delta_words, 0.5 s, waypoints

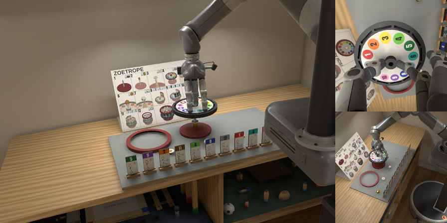R 79 490 1227, 0 100 -3, 6 -3 -100, 23, tips 0 -25 175, 30 95 176, 0 22 177, -30 95 176. Base. Camera 1414, -3 40 92, 100 7 0

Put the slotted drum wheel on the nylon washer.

R down 11 away 1 cw 1 close 15t500521492i500501500m500469486r500500500 B500500500
